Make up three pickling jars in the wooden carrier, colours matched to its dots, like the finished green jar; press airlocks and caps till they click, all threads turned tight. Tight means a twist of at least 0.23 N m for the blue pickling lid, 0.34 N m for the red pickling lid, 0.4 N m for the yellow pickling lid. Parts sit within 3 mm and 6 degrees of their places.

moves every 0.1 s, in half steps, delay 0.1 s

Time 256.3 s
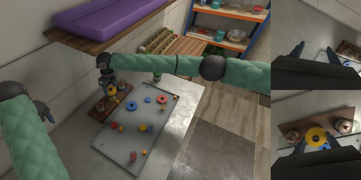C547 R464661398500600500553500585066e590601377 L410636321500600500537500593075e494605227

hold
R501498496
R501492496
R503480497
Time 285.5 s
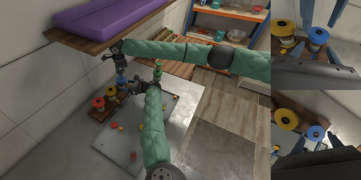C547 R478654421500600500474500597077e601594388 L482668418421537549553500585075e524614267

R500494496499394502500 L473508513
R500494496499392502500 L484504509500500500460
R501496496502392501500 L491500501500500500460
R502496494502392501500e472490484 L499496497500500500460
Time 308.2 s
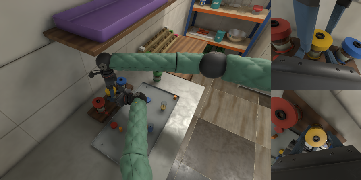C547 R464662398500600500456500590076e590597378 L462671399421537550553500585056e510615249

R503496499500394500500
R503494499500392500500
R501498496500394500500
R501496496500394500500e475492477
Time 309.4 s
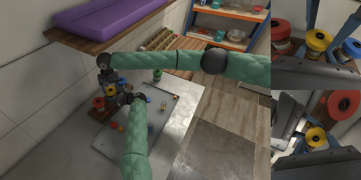C547 R464661398500600500404500474065e590594380 L462671399421537550554500584056e510615249

R501496496500524500500
R501496496500566500500
R501496496500598500500e471508471
R501496496500608500500
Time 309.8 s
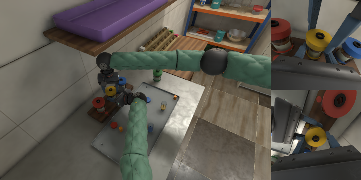C547 R464662398500600500400500495065e590595379 L462671399422537550554500584056e510615249

R501496496500608500500
R501496496501608498500
R501496496500608500500e469508470
R501496496500610500500
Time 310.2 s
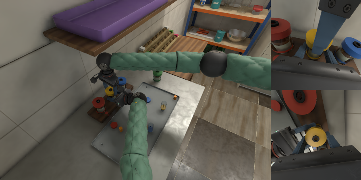C547 R464662398500600500426500568065e590597378 L462671399422537550554500584056e510615249

R501496496500610500500
R501496496501608498500e470502468
R501496496500608500500
R501496496500606500500
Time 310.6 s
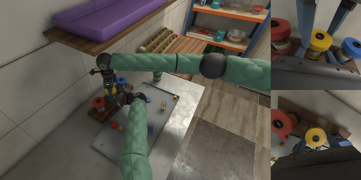C547 R464662398500600500489500599065e590598378 L462671399422537550554500584056e510615249

R501496496500606500500
R501496496500608500500
R501496496500606500500e469504470
R501496496500608500500
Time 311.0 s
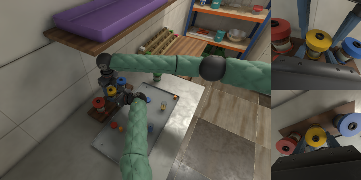C547 R464662398500600500570500571065e590601377 L462671399422537550554500584056e510615249

R501496496500608500500
R501496496500610500500
R501496496500608500500e471502471
R501496496500606500500
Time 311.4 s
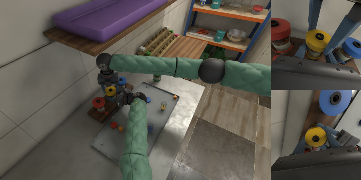C547 R464662398500600500600500498065e590604375 L462671399422537550554500584056e510615249

R501494496500606500500
R501494496500610500500
R501494496500610500500e471504469
R501494496500606500500
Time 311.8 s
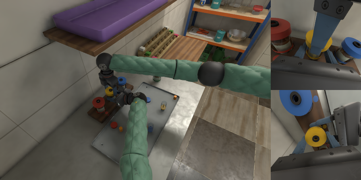C547 R464662398500600500569500427065e590607373 L462671399422537550554500584056e510615249

R501494496500586500500
R500494494500544500500
hold
hold
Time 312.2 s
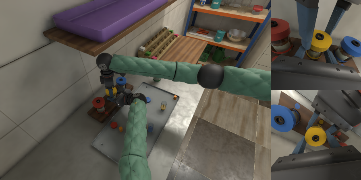C547 R464662398500600500521500402066e589609372 L463671399423537553557500582056e509615247

R503496497
R503496497500506500510 L499496497499492497519
hold
hold
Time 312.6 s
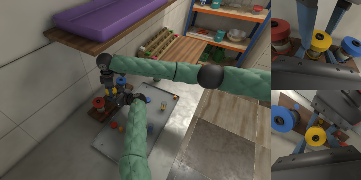C547 R463662398500600500520500402066e589609372 L463671399423537552556500583056e509615248

hold
R501490496 L505494493
R501478496500502500500 L516490487
R496464490500496500500e470472484 L531482476
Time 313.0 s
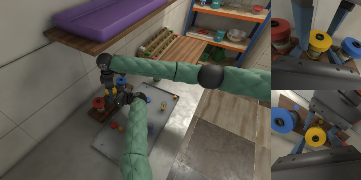C547 R464662398500600500518500402076e589609372 L463670399422538550554500584075e510615248

R486456475500486500500e463464481 L552472463
R477458461500476500500 L549468453
R471466449500468500500 L531474445e479502466
R467476444500464500500 L499482437e475498455
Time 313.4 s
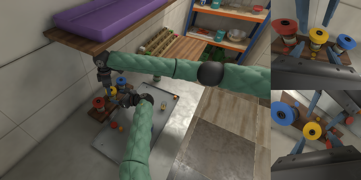C547 R461654394500600500527500404076e587605372 L472666392422538549553500585075e505616241

R463484442500462500500 L467492422e468498440
R463490442500462500500 L447498416e468498433
R467498444500464500500 L444500426e474498440
R475504455500470500500 L446504452e486500466
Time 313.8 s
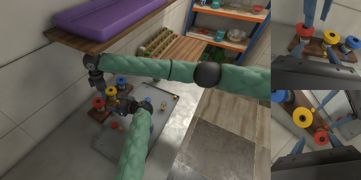C547 R453651382500600500552500415076e580602366 L467664377422538550553500585075e497614227

R489512474500484500500 L450512486e502504501
R499512491500470500500 L454516514e514506525
R503506499499434502500 L457518526e520508540
R503498499499406502500 L462516524e522510543
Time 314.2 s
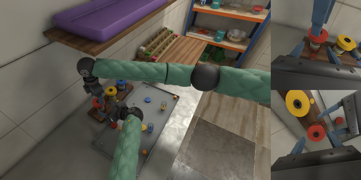C547 R449654376501600500569500428076e577601362 L455667372422538550554499584075e495613222

R503494499500398500500 L471510519e520508536
R503494497500394500500 L480504511500500500460e517508533
R503494497500396500500 L492500503500500500460e514506525
R503496497500394500500 L500496500502500501460
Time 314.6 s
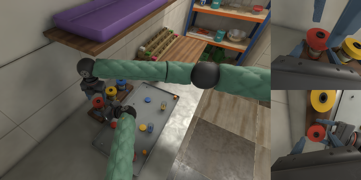C547 R449654376500600500600500492076e577599364 L448671376422538549553500585075e497614227

R501496498500398500500 L503496497
R503498499500396500500 L503498497500500500460
R501494496500396500500 L503498499500500500490
R503496497500394500500e473482476 L503498499500500500490
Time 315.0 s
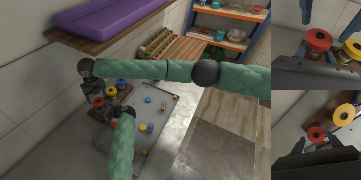C547 R449654376500600500577500564076e577597364 L448670377422537550553499585056e498614227

R501496496500396500500 L503498499500500500490
R503494499500398500500
R503496499500396500500
R503496499500394500500e473484476
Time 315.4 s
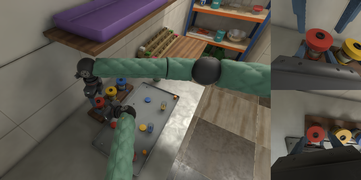C547 R449654376500600500510500600076e577595365 L448670377422537550553500585056e498614227

R501498496500396500500
R503496499500396500500
R503496499500394500500
R503494499500396500500
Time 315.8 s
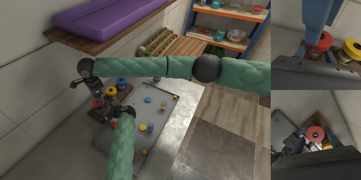C547 R449654376500600500436500577076e577593366 L448670377422537550553500585056e498614227

R503496497500396500500e474486474
R503496497500398500500
R503496499500394500500
R503496497500420500500
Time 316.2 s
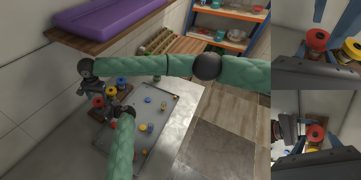C547 R449654376500600500401500510076e577591367 L448670377422537550553500585056e498614227

R503496499500460500500
R503496499
hold
hold
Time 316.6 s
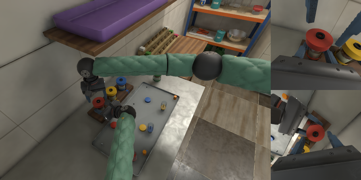C547 R449654376500600500404500473076e577590367 L448670377422537550553500585056e498614227

hold
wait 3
R506510496
R506522496
R506526496
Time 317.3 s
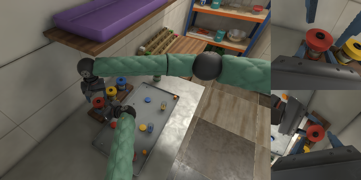C547 R449655376500600500404500473076e577591367 L448670377422537550553500585056e498614227

R504524495
R503514497
hold
hold
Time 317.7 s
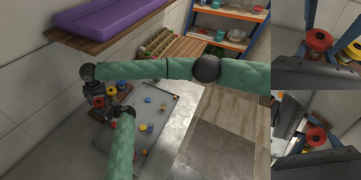C547 R450661376500600500404500473076e577594366 L448670377422537550553500585056e498614227

R501496498499500502487
hold
hold
hold
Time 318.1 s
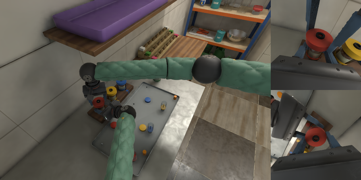C547 R450661376500600500404499473066e577594366 L448670377422537550553500585056e498614227

R503496497500508500500
R503496497500544500500
R503496497501584498500e471500465
R503496497501606498500
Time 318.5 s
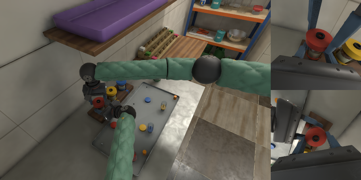C547 R450661376500600500400500495066e578594366 L448670377422537550553500585056e498614227

R503496497500608500500
R503496497500606500500
R503496497501606498500e472500463
R503498497501610498500
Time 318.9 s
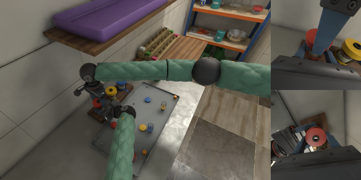C547 R450661376500600500426499568066e578596366 L448670377422537550553500585056e497614227

R503498497500610500500
R503498497500608500500
R503498497500606500500e471502465
R503498497498608499500
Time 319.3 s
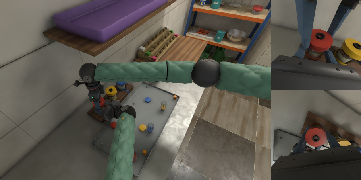C547 R450661376500600501498499600066e578598365 L448670377422537550554499584056e498614227

R503498497500606500500
R503498497500608500500
R503498497500608500500
R503498497500608500500e472500467
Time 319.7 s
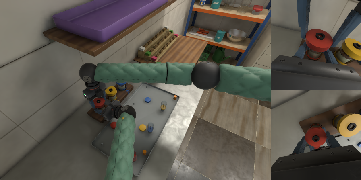C547 R450661376500600500570500571066e577600364 L448670377422537550554500584056e498614227

R503498497500606500500
R503498499500608500500
R503498499500608500500
R503498497500610500500e477502467
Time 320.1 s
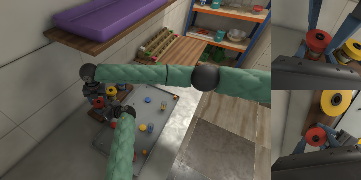C547 R450661376500600500600500499066e577602363 L448670377422537550554500584056e498614227

R503498497500608500500
R503498497500608500500
R503498497500606500500e474498468
R503498497500608500500
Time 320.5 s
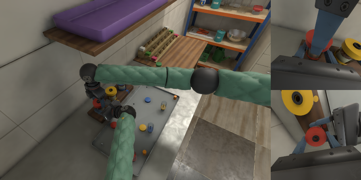C547 R450661376500600500569500428066e577605361 L448670377422537550554500584056e498614227

R503498497500602500500
R503498497500562500500
R503498497498524499500
hold
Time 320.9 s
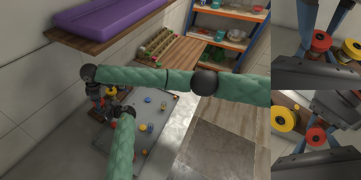C547 R450661376499600500518500402066e577607360 L448670377422537550554500584056e498614227

R503498497500500500500
hold
hold
R503498497498500499510
hold
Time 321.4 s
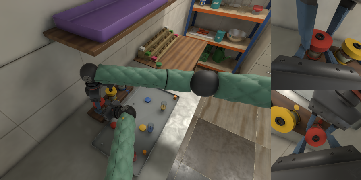C547 R450661376499600500517500402066e577607360 L448670377422537550554500584056e498614227

hold
R503496497500498500500
R501494498500492500500
R501494498500454500500
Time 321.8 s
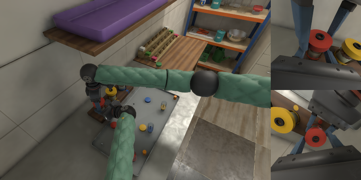C547 R450662376500600499517499402076e577607360 L448670377422537550553500585056e498614227

R501494496500414500500
R503496497500396500500e476472484
R503496499500394500500
R503494499500392500500
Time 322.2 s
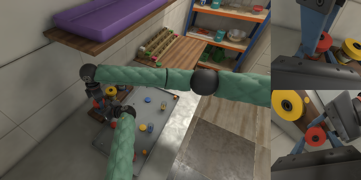C547 R450662375500600500564500423076e577605361 L448670377422537550553500585056e498614227

R501494496499390502500
R503496497499392502500e476478484
R503496499500394500500
R502496501500392500500
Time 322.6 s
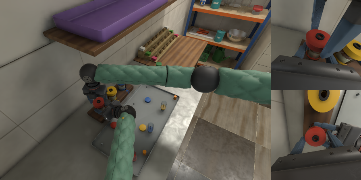C547 R450662375500600500600500493076e577603362 L448670377422537550553500585056e498614227

R503498497500392500500
R503496497500396500500
R503494499500392500500e473480476
R503496499500394500500
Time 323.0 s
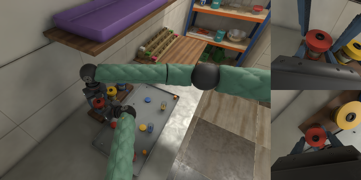C547 R450662376500600500575500567076e577601363 L448670377422537550553500585056e498614227

R503496499500394500500
R502498494500392500500
R501496496500392500500e472484474
R503496497500394500500
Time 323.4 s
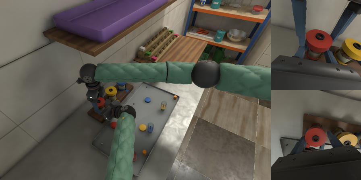C547 R450661376500600500503500600076e577598364 L448670377422537550553500585056e498614227

R503494499500392500500
R501496498500392500500
R501496496500394500500e473488472
R503496497500394500500
